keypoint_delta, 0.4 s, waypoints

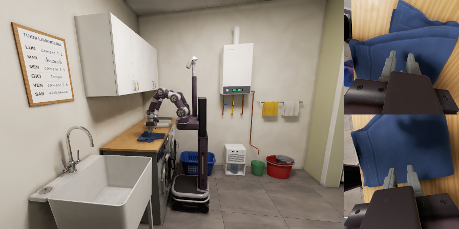R -240 518 1826, -8 84 -53, -99 0 15, 25. L -258 524 1659, -1 99 -12, -100 0 9, 25. Base. Camera 1484, -1 19 98, 100 3 0

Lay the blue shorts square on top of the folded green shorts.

R436501509506498495490498498 L431501487490498491506498490 B500500500
